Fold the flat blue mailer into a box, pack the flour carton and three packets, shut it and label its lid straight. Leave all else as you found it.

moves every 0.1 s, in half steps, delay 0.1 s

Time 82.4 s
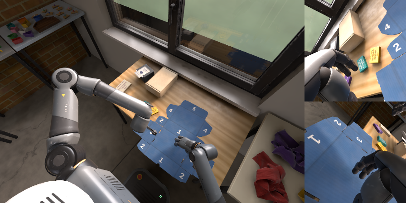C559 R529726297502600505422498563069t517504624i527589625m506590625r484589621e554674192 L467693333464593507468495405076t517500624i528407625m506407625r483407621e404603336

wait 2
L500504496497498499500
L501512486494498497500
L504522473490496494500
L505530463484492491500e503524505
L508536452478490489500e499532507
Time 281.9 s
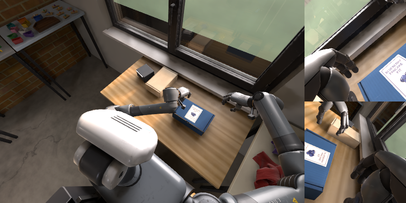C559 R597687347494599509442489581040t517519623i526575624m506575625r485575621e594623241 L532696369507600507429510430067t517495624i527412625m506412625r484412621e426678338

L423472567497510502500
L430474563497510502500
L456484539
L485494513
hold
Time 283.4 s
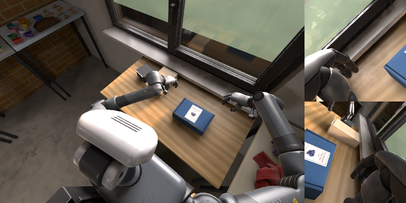C559 R597687347494599509442489581040t517519623i526575624m506575625r485575621e594623241 L514689384506600504423507436067t517495624i527412625m506412625r484412621e411671341

hold
hold
hold
hold
hold
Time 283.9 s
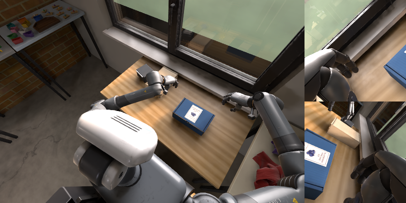C559 R597687347494599509442489581040t517519623i526575624m506575625r485575621e594623241 L514689384506600504423507436067t517495624i527412625m506412625r484412621e411671341

done
